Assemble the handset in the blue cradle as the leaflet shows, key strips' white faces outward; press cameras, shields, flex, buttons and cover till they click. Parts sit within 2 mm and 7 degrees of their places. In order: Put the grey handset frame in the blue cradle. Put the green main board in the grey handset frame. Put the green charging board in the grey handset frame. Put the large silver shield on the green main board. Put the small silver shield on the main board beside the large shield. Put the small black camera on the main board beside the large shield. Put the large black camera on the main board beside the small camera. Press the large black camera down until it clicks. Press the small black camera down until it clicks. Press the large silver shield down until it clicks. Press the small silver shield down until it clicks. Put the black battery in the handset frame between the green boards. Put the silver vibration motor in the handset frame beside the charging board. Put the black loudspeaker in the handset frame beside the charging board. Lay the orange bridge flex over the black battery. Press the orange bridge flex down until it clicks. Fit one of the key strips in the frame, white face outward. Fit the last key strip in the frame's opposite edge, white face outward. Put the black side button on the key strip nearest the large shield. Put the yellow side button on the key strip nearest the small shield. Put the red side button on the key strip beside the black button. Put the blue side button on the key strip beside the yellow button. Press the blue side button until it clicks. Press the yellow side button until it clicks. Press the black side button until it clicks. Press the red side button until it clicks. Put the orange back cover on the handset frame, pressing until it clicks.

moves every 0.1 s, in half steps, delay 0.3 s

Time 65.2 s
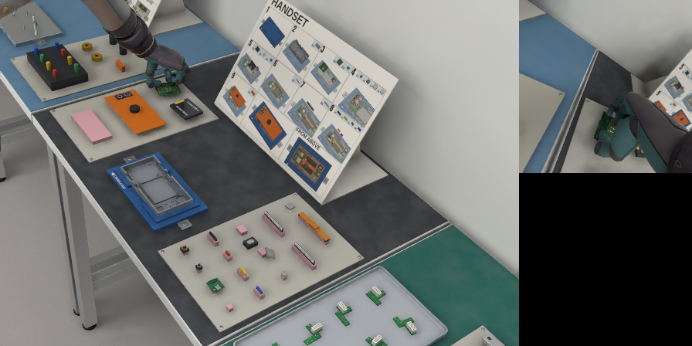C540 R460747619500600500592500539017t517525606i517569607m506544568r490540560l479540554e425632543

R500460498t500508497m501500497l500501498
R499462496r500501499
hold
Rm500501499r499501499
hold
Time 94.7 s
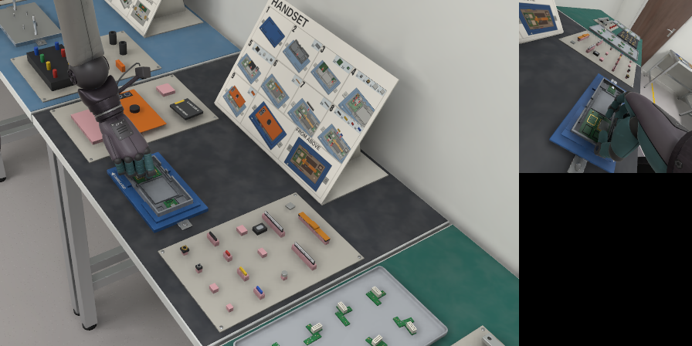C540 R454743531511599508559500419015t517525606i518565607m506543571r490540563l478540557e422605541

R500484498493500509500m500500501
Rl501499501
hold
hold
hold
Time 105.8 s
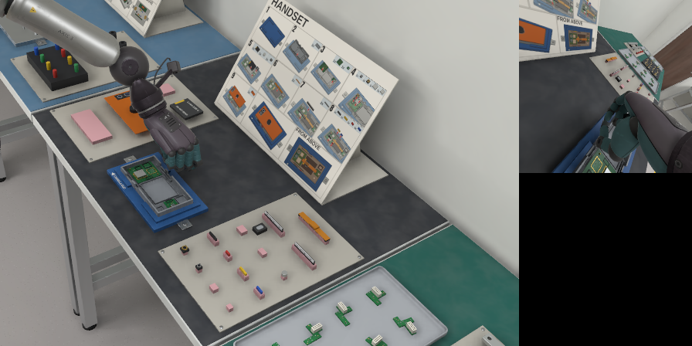C540 R474739532500600501580500440003t518533607i518558608m506543571r490540563l478540557e372645550

R461504509500528500500
R476504504
hold
hold
hold
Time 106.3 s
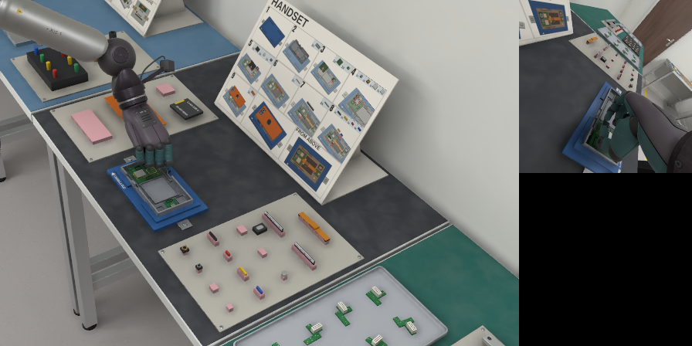C540 R462740535501600500560499420003t518533607i518558608m506543571r490540563l478540557e363650547

hold
hold
hold
R501498496
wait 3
R499502496
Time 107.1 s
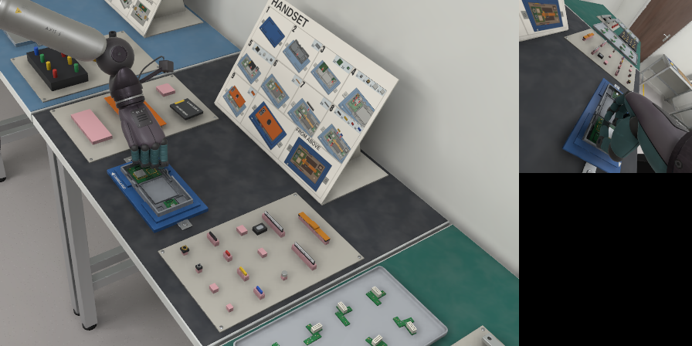C540 R460741535501600500558500418003t518533607i518558608m506543571r490540563l478540557e363650547

R499510496500502502500
R497518496
R499522496
R499520496
R500514498
R500510498e504498501
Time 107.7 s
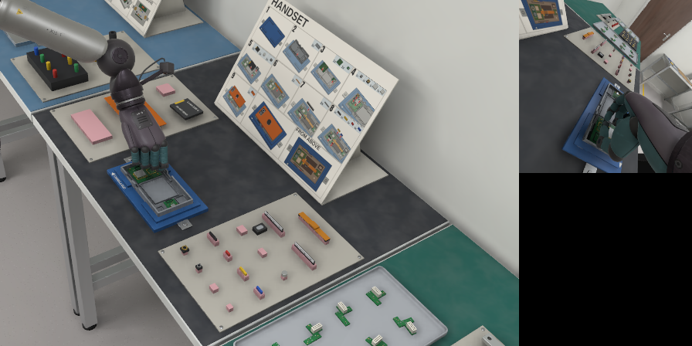C540 R460743535500600500557500418003t518533607i518558608m506543571r490540563l478540557e364651547

hold
Ri500499500
Rt500500499
Rt500499500i500501500
Rt500496501i500503500
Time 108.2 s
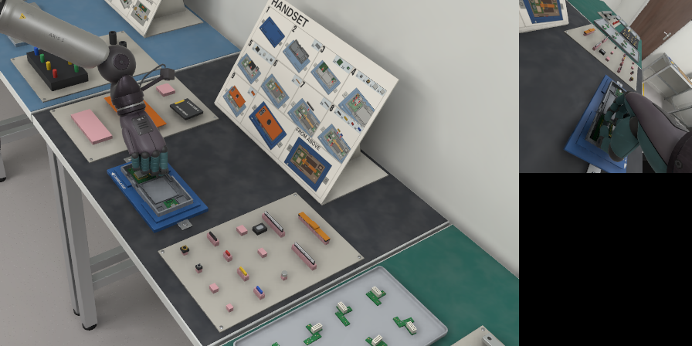C540 R460745535500600500557500418003t518533607i518558608m506543571r490540563l478540557e365651548

Rt500496501i499505500
Rt500497500
hold
Rt500498500
hold
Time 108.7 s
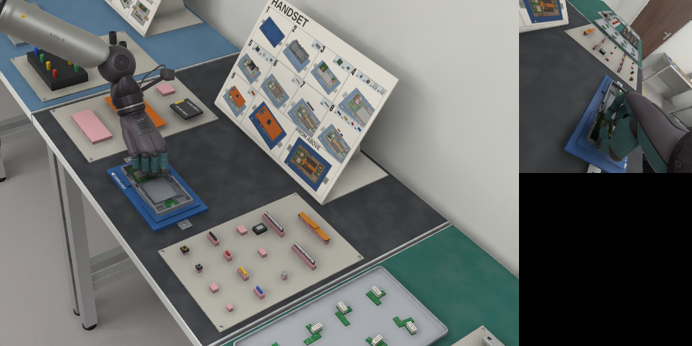C540 R460745535500600500557500418008t518529607i518562608m506543571r490540563l478540557e365651548

R500496498
R498488498
R500474498
R500462498t500501500i500501500m500500501r500500501l500500501
R500456498t500502500m500500502r500500502
R500458498m500500502
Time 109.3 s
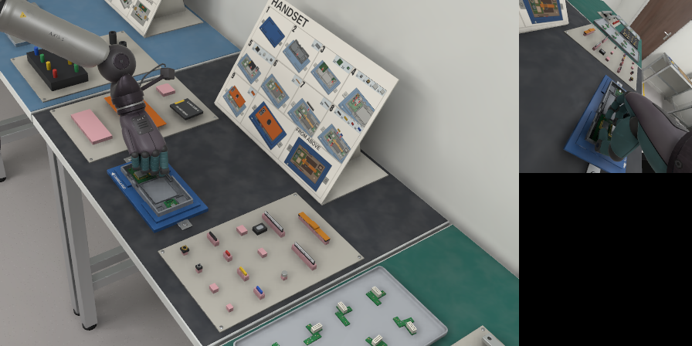C540 R460744535500600500557500418011t517527607i518563608m506543571r490540563l478540557e365650548

R499470496m500500502r500500502l501500501
R499482496
Rl500499501
hold
hold
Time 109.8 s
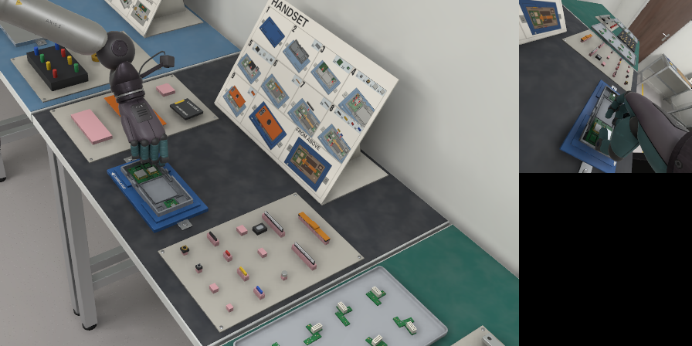C540 R460737535500600500557500418010t518529607i518564608m506543574r490540565l479540559e364645549

R500476498
R500454498l501500500
R500436498e484468501
R500438498e486470500
R499456496e490480500
R500476498
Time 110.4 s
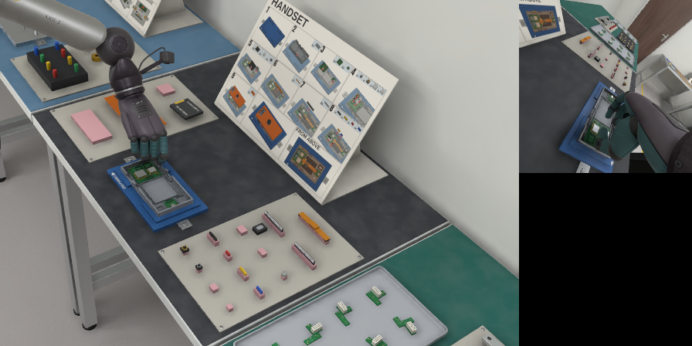C540 R460734535500600500557500418009t518530607i518564608m506543574r490540566l478539560e363643549

hold
hold
hold
hold
R501498496
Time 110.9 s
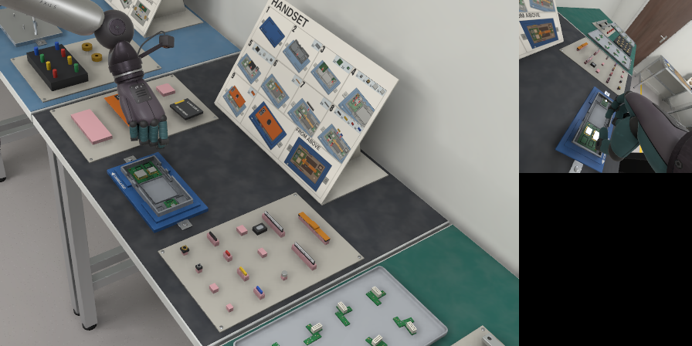C540 R460726535500600500557500418009t518530607i518564608m506543574r490540566l479539560e361639549

R505500491
R509502482498500502500
R513504471e528490508
R520506460497500505500e536486510
R524508449495502507500e547480512
R527510441495500507500e559480512
R529512430493500509500e569474513
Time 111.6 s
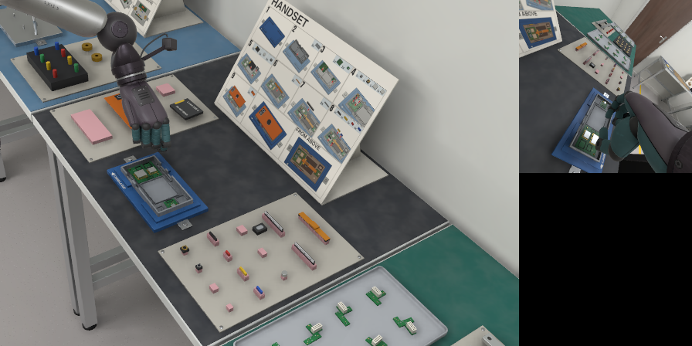C540 R462726531499600499557500418009t518530607i518564608m506543574r490540566l479539560e365637550

R530514422494500511500e577472511
R528514414494498513500e591464509
R527518408494498515500e598464506
R522520403495496517500
R518520400497496517500e616458491
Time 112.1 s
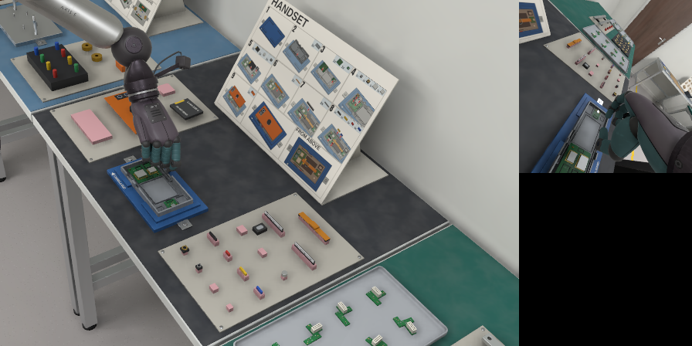C540 R467729519493600495557500418009t518530607i518564608m506543574r490540566l479539560e375633552

R513520396499494518500e625450483
R509520397501492518500e630446474
R505520400501490520500e632448464
R500522405503488520500e636448451
R495520412507486519500e634446439
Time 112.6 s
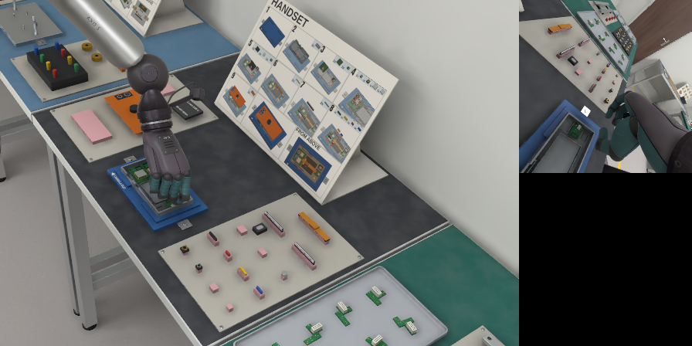C540 R471733498479598492559506420009t518530607i518564608m506543574r490540566l479539560e403623551

R494516418511484518500e632442427
R494514426513482516500e626442416
R495510432514480514500e625440400
R496508442518478509500e615440389
R500502449519476505500e607440377
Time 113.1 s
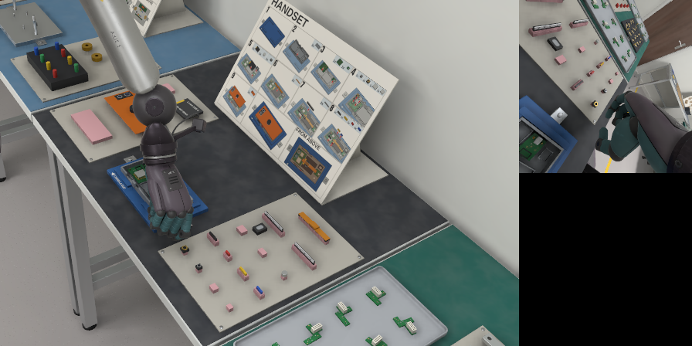C540 R470737480467594494565519427009t518530607i518564608m506543574r490540566l479539560e430612538

R505498459520474501500
R509494466520470499500
R511492472522468496500
R512492478520464497500e563454354
R513492484520458497500e552460351
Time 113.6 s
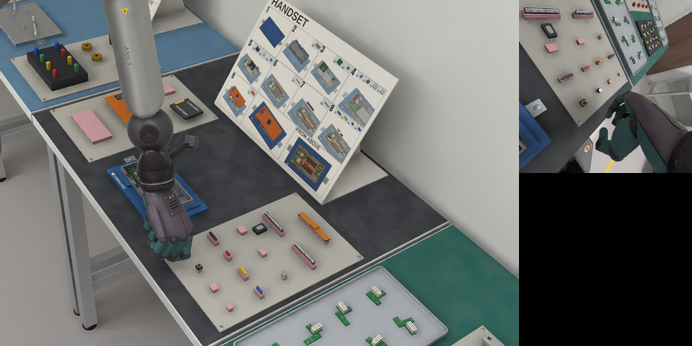C540 R471738471463593500576530442009t518530607i518564608m506543574r490540566l479539560e451600515

R512494490520452497500
R512494498520448497500
R511496504519444495500
R512494508519442493500
R514492510519440491500e509492363
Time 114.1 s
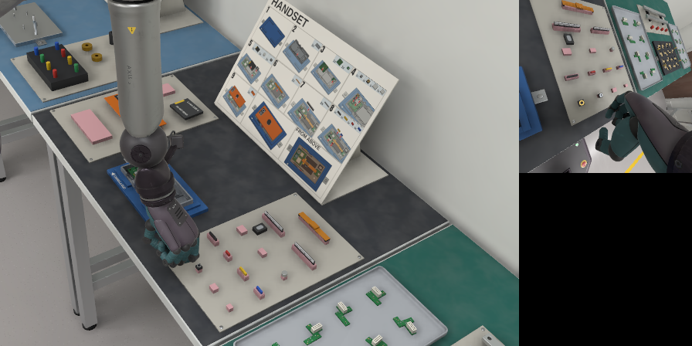C540 R473737468465593502589534472009t518530607i518564608m506543574r490540566l479539560e461592486

R518488509518442487500e502494366
R522484509515446483500e495496371
R525480506515450479500e488498382
R527476506512454478500e482498393
R529474503510456476500e480498402
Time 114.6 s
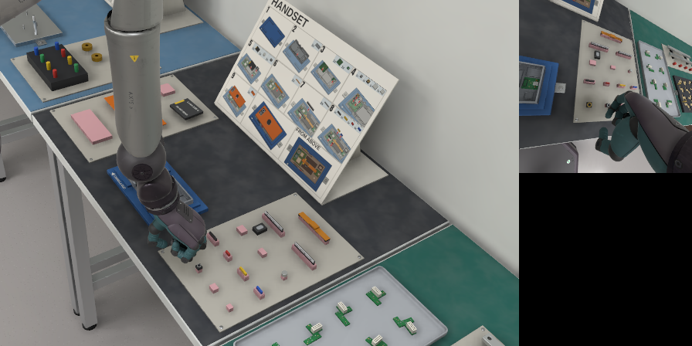C540 R477735470471596499595529514009t518530607i518564608m506543574r490540566l479539560e463590461

R529472501508462476500e477498413
R528472499506466477500e477498423
R526472498505470479500e477500433
R522474496505474479500e478500441
R519478495503480481500e480500451
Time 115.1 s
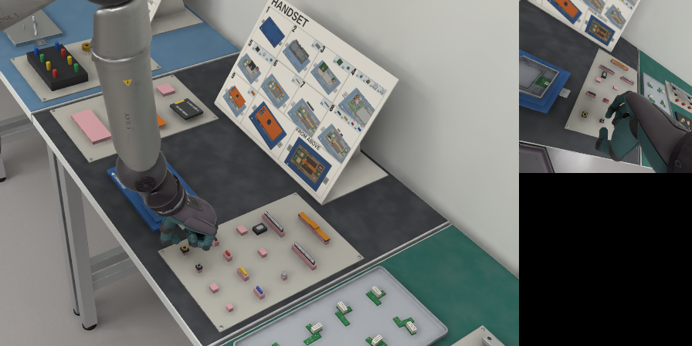C540 R484731471486599499589513543009t518530607i518564608m506543574r490540566l479539560e459590442

R515482495504484485500
R510486496502488489500
R506490499
hold
R500496500500500498500
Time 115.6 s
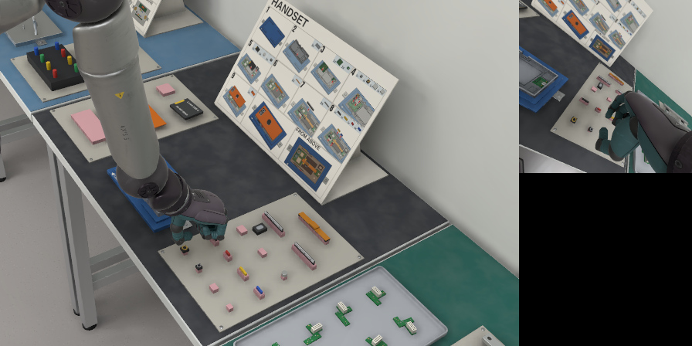C540 R488726470498600500583501556009t518530607i518564608m506543574r490540566l479539560e456590432

R498498500
hold
hold
hold
hold
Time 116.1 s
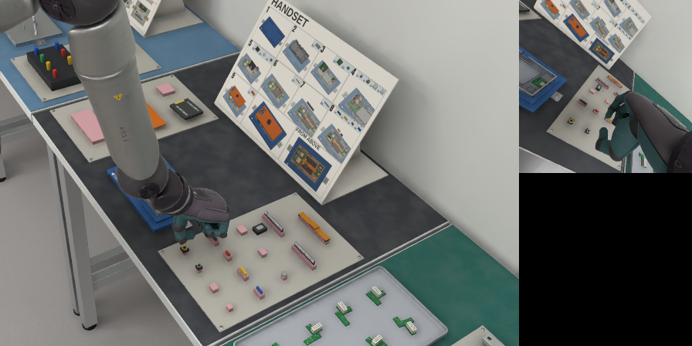C540 R489726470500600500582500557009t518530607i518564608m506543574r490540566l479539560e455589432

hold
R496498501
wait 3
R496518501t500501500i500499500
R498538500
R498560502500498500500
R498572502
R496576503
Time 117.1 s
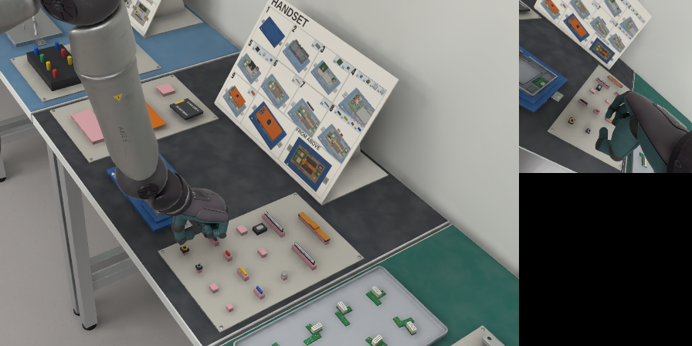C540 R489728470500600500582500557009t518530607i518564608m506543574r490540566l479539560e456591432

R496574501
R496562501500500498500
R498548500
R498528500
hold
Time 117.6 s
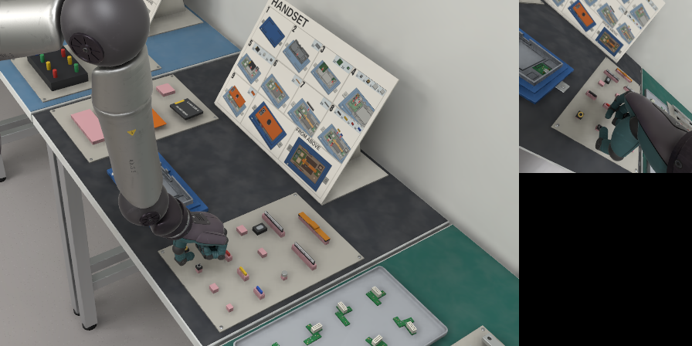C540 R489743470500600500582500557008t518530607i518564608m506543574r490540566l479539560e463605433

R498504498
hold
Rt500504500i501495500
hold
Ri501494500
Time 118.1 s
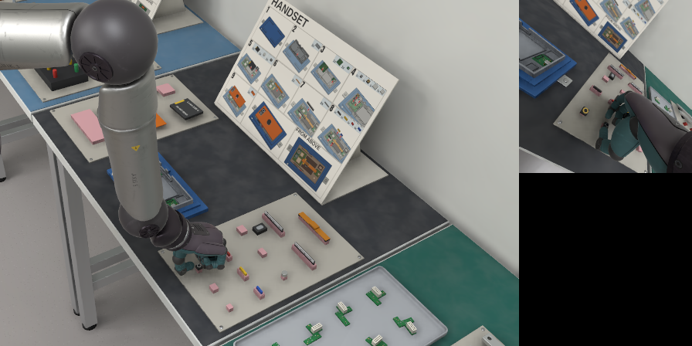C540 R489746470500600500582500557008t518530607i518564608m506543574r490540566l479539560e464609433

Rt500502500i500494500
Ri500495500
Rt500502499i501494499
Rt500499499i500499499
Rm500500499r500500499l500500499
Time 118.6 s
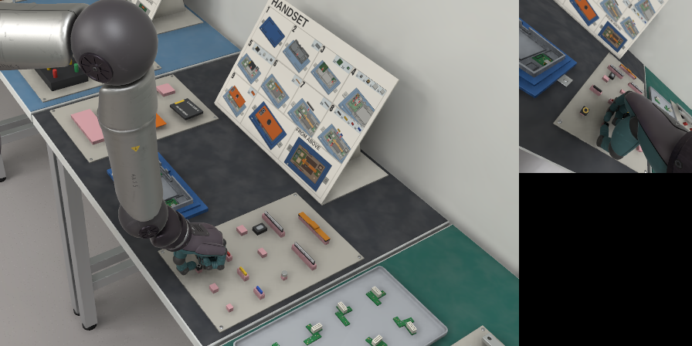C540 R489746470500600500582500557000t518534607i518556609m506543574r490540566l479539560e464609433

Rr500500498
Rt500501499i500498499m500500498l500500498
R498498500
R498490500
R498480500t500501500
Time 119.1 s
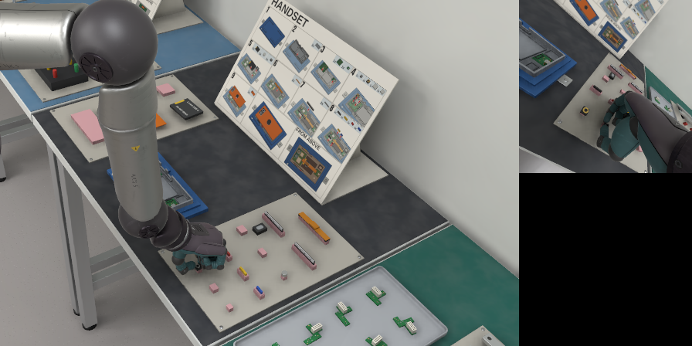C540 R489746470500600500582500557000t517533606i519555608m506543573r490540564l479539558e464609433

R498466500
R498460500
R498468500
hold
R496492501
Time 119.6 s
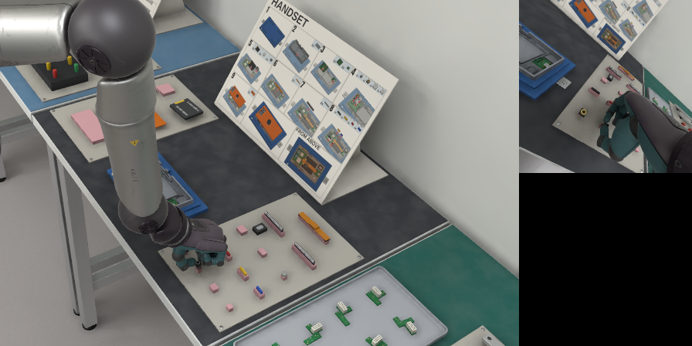C540 R489742470500600500582500557000t517534607i519554608m507543572r490540564l479539558e463605433

hold
hold
hold
R489494518
R477490542
R460486574e519486568
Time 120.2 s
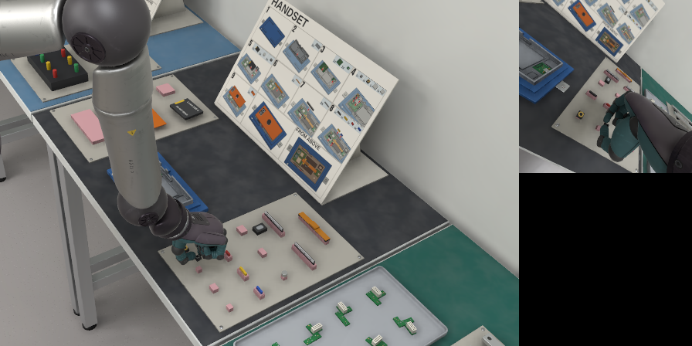C540 R489740470500600500582500557000t517534607i519554608m507543572r490540564l479539558e462603433

R447484596
R440484612
R435488618
R433492621
R433496621
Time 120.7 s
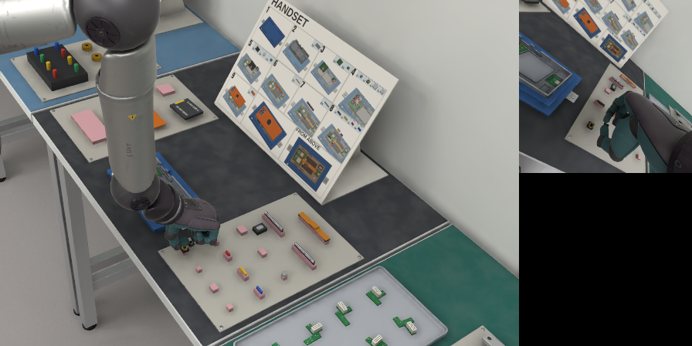C540 R483738482500600500582500557000t517534607i519554608m507543572r490540564l479539558e466601446

R433498621
R433500621e500516622
R433504621e494520621
R433506619e489522615
R434512616
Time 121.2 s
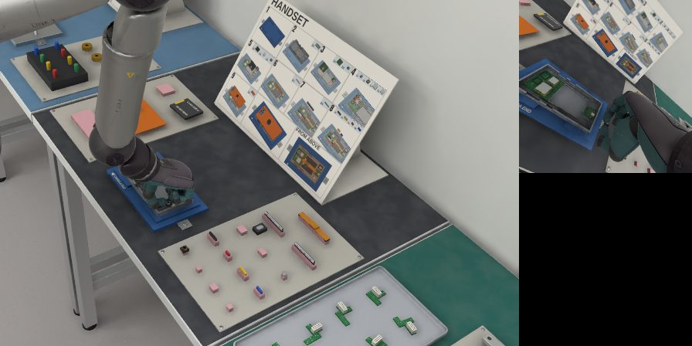C540 R470737507500600500582500557000t518534607i519554608m507543572r490540564l479539558e468602472

R440514612
R448516592
R461512569
R474508541
R489502520
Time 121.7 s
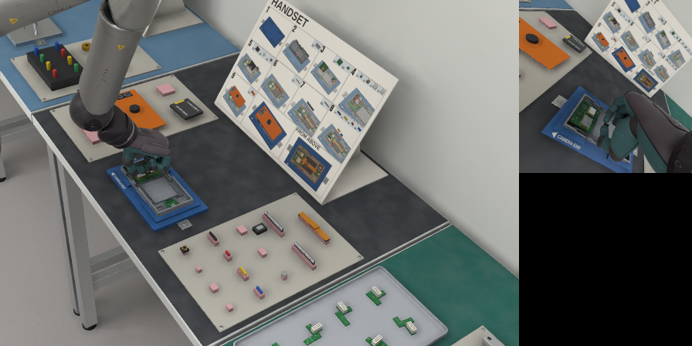C540 R457739530500600500582500557000t518534607i519554608m507543572r490540564l479539558e464607495

hold
hold
hold
hold
hold
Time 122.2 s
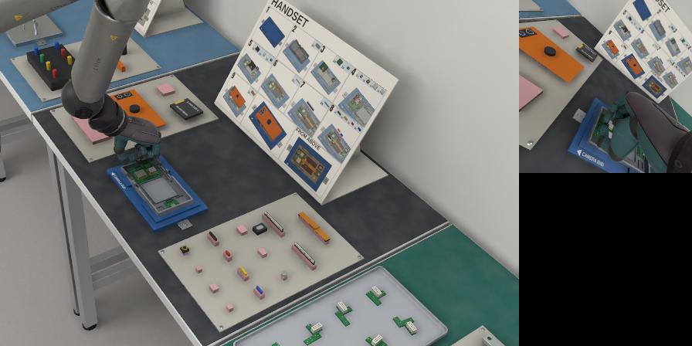C540 R453740538500600500582500557000t518534607i519554608m507543572r490540564l479539558e463609500

hold
R501498496
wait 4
R500508498
R498516498500498502500
R498522498
R500520498
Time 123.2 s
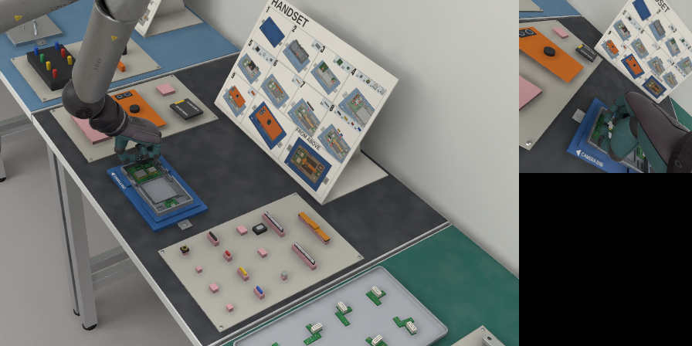C540 R453741537500600500582500557000t518534607i519554608m507543572r490540564l479539558e463609500

R500514498500500500500
R500510498
hold
Ri500499500
hold
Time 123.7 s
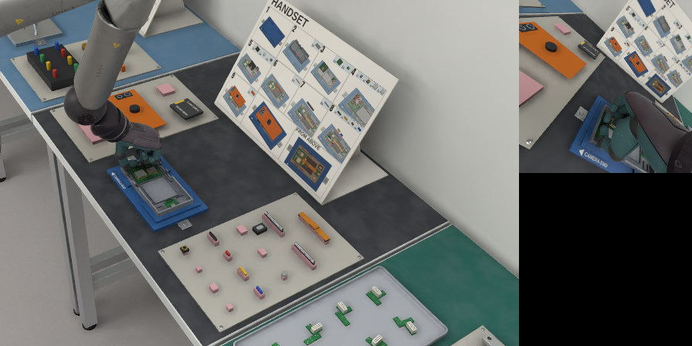C540 R453744537500600500581500558000t518534607i519554608m507543572r490540564l479539558e464613500

Rt500499500i500501500
Rt500496501i500503499
Rt500495500i499505499
Rt500499500i499506500m500500501r500500501l500500501
Rm500500502
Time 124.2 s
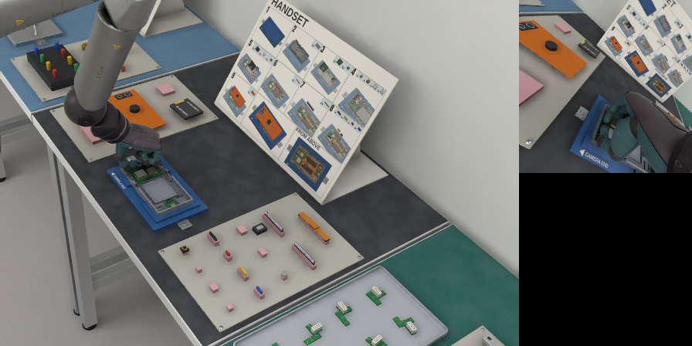C540 R453745537500600500582500558002t517532607i519555608m507543572r490540564l479539558e464613500

Rt500502499r500500502l500500501
hold
R498494498l501500501
R498488498t500501500
R498474498
R500462498
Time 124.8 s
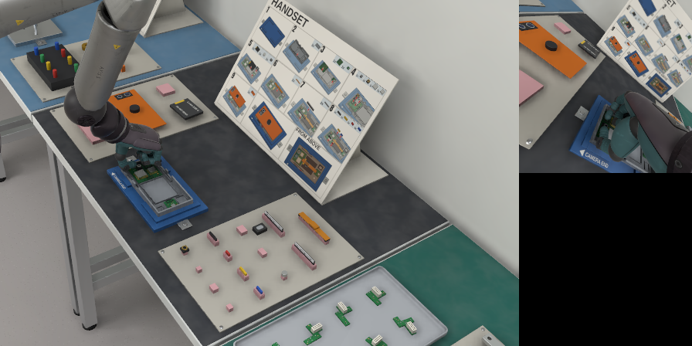C540 R453745537500600500582500558006t517532606i518561608m507543574r490540566l478539559e464613500

R499456496
R500456498
R498470498e495470493
Re499488492
R500494498
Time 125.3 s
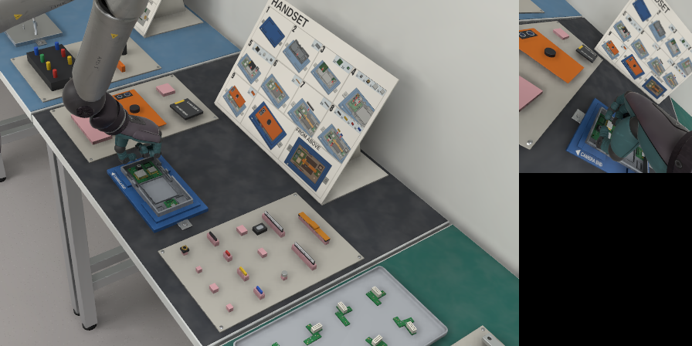C540 R453738537500600500582500558005t518532606i518561608m507543574r490540566l479539560e462606499

hold
hold
hold
R509492478t500496500i500504500
R519486456
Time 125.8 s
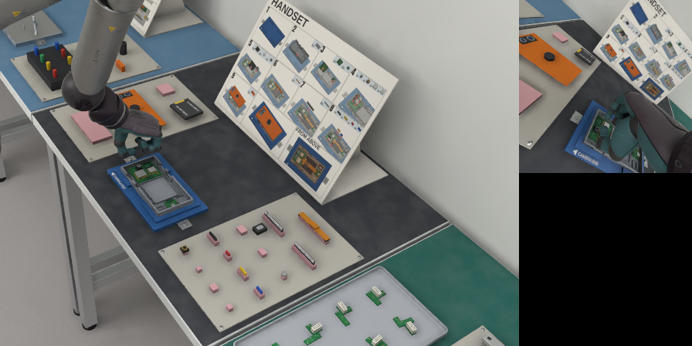C540 R453736537500600500582500558005t518532606i518561608m507543574r490540566l479539560e462604498

R536480425t500497500
R549478403
R556482385
R558490377500502500500e518480379
R558498375e515488374
R558506375
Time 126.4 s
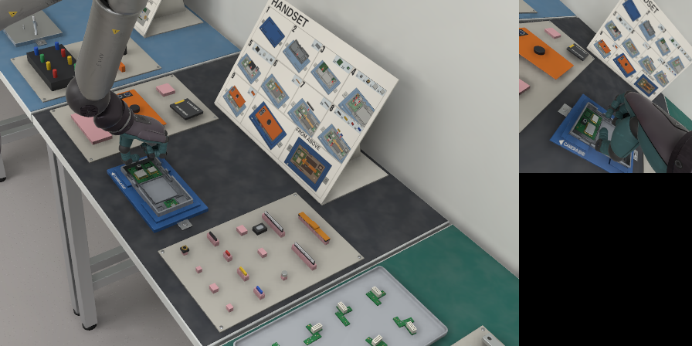C540 R459733526500600500581500558011t518529606i518565608m507543574r490540566l479539560e465599485

R558512377
R558518377
R557526381
R552532388
R543532408
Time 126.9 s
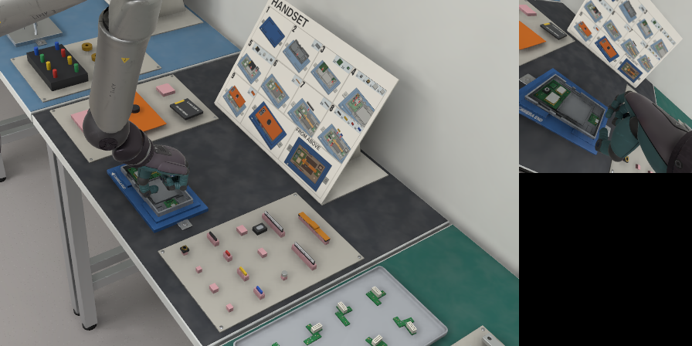C540 R470733504500600500582500557011t518529606i518565608m507543574r490540566l479539560e467598465

R531526430
R517516459
hold
R503502493
hold
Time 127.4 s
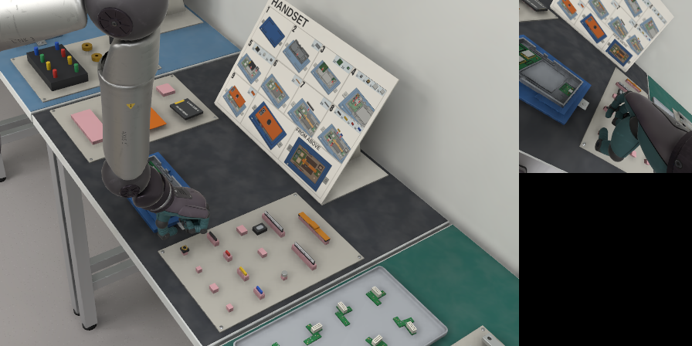C540 R481739482500600500582500557011t518529606i518565608m507543574r490540566l479539560e465603443

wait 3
R496498501
hold
R496498503
hold
hold
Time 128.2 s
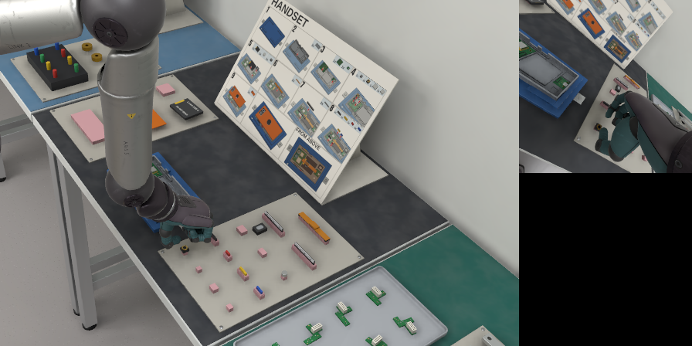C540 R482740480500600500582500557011t518529606i518565608m507543574r490540566l479539560e465603442

hold
R496514499
R496528499
R496536499
R498532500e507538495
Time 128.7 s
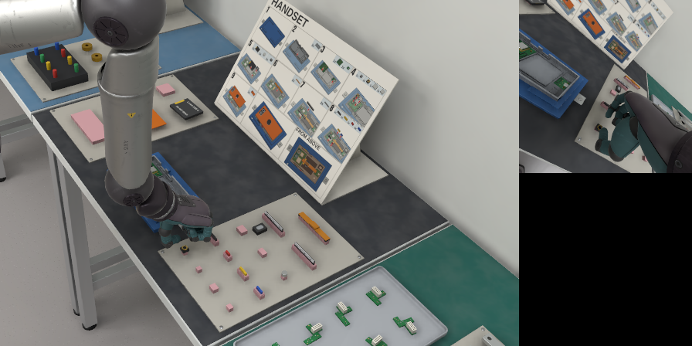C540 R482740481500600500582500557011t518529606i518565608m507543574r490540566l479539560e466603443

R498520500
R498510500
hold
hold
hold
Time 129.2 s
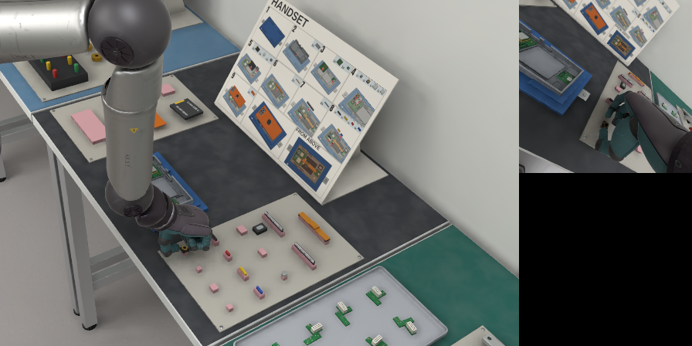C540 R481746481500600500582500557011t518529606i518565608m507543574r490540566l479539560e467609442

Rt500505500i500495500
hold
Ri500495500
Ri501495500
Rt500501500i501495500
Rt500502500i501495500
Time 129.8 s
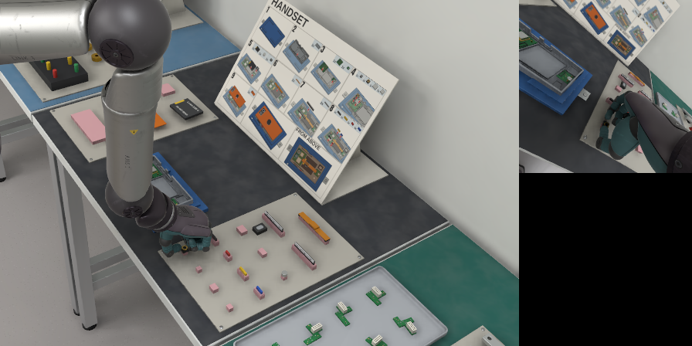C540 R481746481500600500582500557004t518533606i518561608m507543574r490540566l479539560e467609442

Rt500499499i500499499
Rm500500499r500500499l500500499
Rr500500498
Rt500501500i500499500m500500498l500500498
R498494500i500498500
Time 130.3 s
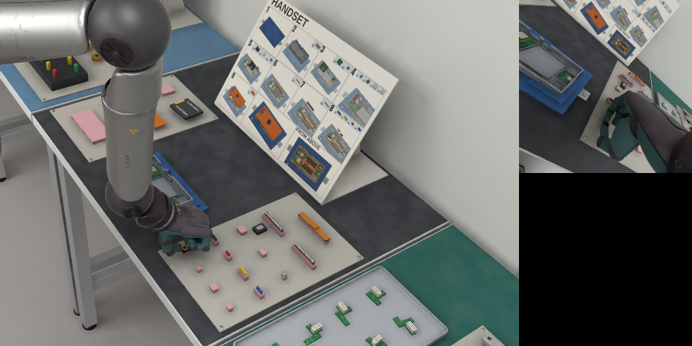C540 R482746481500600500582500557002t517533606i519557608m507543574r490540566l479539559e467609442

R498486500r500501499
R500474500
R498462500
R498462498
hold
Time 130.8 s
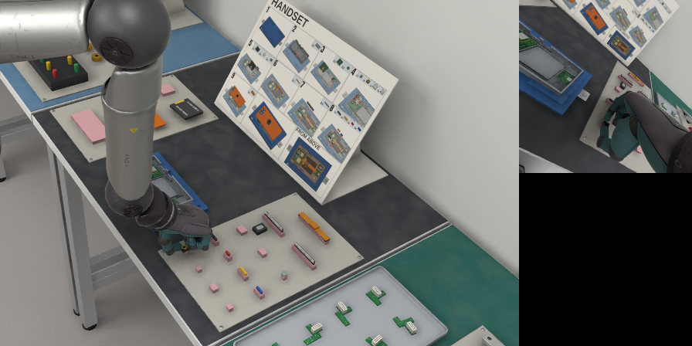C540 R482745481500600500582500557002t517533607i518557608m507543572r490541564l479539557e467608442

hold
R498496500
hold
hold
R489494520
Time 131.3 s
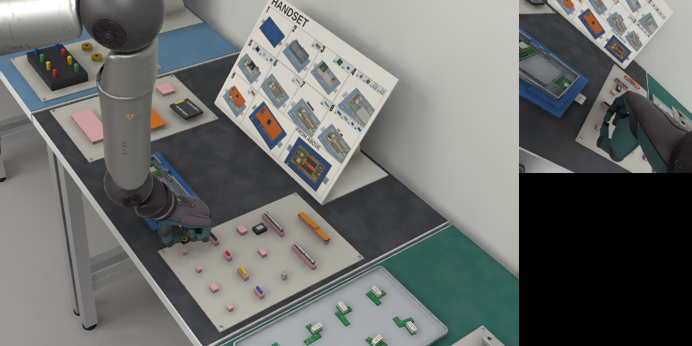C540 R482740481500600500582500557002t517533607i518557608m507543572r490541564l479539557e465603442

R481490542
R466484577
R458482600
R450484616
R448488622e510500620
R446494625
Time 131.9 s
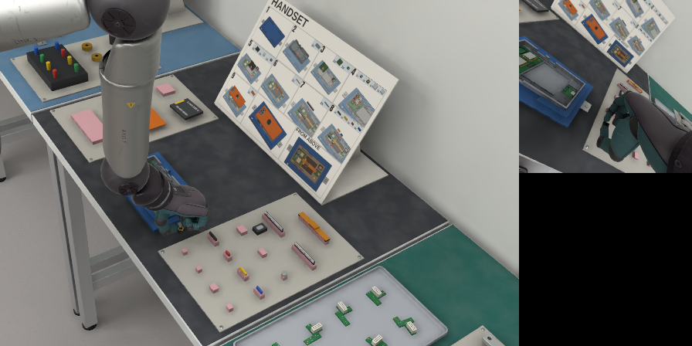C540 R478738490500600500582500557002t517533607i518557608m507543572r490541564l479539557e467602452

R444498625
R444502627
R446504625500498500500
R448510622e481522615
R450516614e479528603
